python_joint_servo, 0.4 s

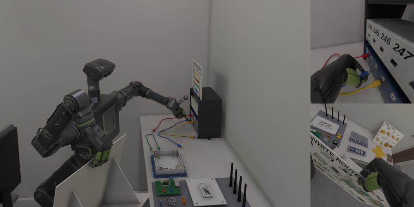R joints 159 77 -114 66 90 -115 -13, 320 -590 374, -27 1 -96, 96 0 -27, 0, tips 15 36 124, 20 49 125, 4 48 123, -12 46 121, -28 48 109. L joints 72 91 -87 107 36 -82 152, 410 615 77, 54 21 -81, 38 -93 1, 2, tips 17 -36 124, 16 -59 125, 7 -46 62, -10 -43 56, -22 -42 51. Torso joints 347. Base. Camera 789 -1472 905, -27 91 -32, 96 28 -2
right.servo_j([2.769, 1.343, -1.985, 1.146, 1.568, -2.004, -0.230])
right.gripper.move(0.000)
right.move_thumb(0.015, 0.036, 0.124)
right.move_index(0.020, 0.049, 0.125)
right.move_middle(0.004, 0.048, 0.123)
right.move_ring(-0.012, 0.046, 0.121)
right.move_little(-0.028, 0.048, 0.109)
left.servo_j([1.254, 1.587, -1.511, 1.875, 0.630, -1.424, 2.656])
left.gripper.move(0.002)
left.move_thumb(0.017, -0.036, 0.124)
left.move_index(0.016, -0.059, 0.125)
left.move_middle(0.007, -0.046, 0.062)
left.move_ring(-0.010, -0.043, 0.056)
left.move_little(-0.022, -0.042, 0.051)
torso.move(0.347)
base.move(0.000, 0.000, 0.000)

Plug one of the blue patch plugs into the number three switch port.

right.servo_j([2.768, 1.340, -1.985, 1.144, 1.569, -2.005, -0.230])
right.move_thumb(0.012, 0.059, 0.114)
right.move_index(0.019, 0.033, 0.117)
right.move_middle(0.004, 0.046, 0.122)
right.move_ring(-0.011, 0.041, 0.118)
left.servo_j([1.249, 1.596, -1.507, 1.864, 0.604, -1.379, 2.573])
left.gripper.move(0.000)
left.move_thumb(0.017, -0.048, 0.120)
left.move_index(0.018, -0.046, 0.121)
left.move_ring(-0.010, -0.043, 0.055)
left.move_little(-0.021, -0.041, 0.051)
base.move(0.000, 0.000, 0.001)
